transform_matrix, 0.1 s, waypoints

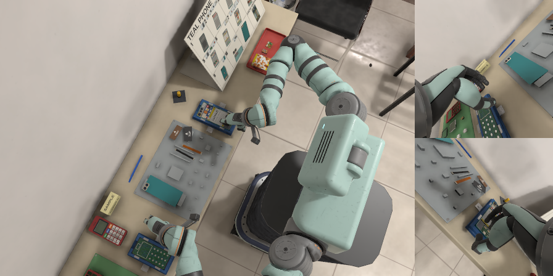R 397 -117 38, -5 0 -100, 100 7 -5, 18, tips 14 18 91, 14 63 92, 5 36 62. L 469 309 119, 0 0 -100, -100 0 0, 30, tips 12 -18 104, 20 -61 105, 5 -61 105. Base. Camera 307 298 1257, 13 -26 -96, -91 -42 0
right matrix: -0.074 0.996 -0.055 0.397 0.997 0.074 0.000 -0.117 0.004 -0.055 -0.998 0.038; gripper: 0.018; thumb: 0.014 0.018 0.091; index: 0.014 0.063 0.092; middle: 0.005 0.036 0.062
left matrix: 0.001 -1.000 0.001 0.469 -1.000 -0.001 -0.005 0.309 0.005 -0.001 -1.000 0.119; gripper: 0.030; thumb: 0.012 -0.018 0.104; index: 0.020 -0.061 0.105; middle: 0.005 -0.061 0.105
base: 0.000 0.000 0.000

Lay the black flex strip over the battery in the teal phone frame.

right matrix: -0.230 0.972 -0.047 0.404 0.973 0.230 0.000 -0.103 0.011 -0.046 -0.999 0.044; gripper: 0.009; thumb: 0.014 0.024 0.091; index: 0.014 0.058 0.092; middle: 0.005 0.036 0.061
left matrix: 0.001 -1.000 0.002 0.469 -1.000 -0.001 -0.007 0.309 0.007 -0.002 -1.000 0.119; gripper: 0.031; thumb: 0.013 -0.018 0.104; index: 0.020 -0.062 0.105
base: 0.000 -0.001 0.000
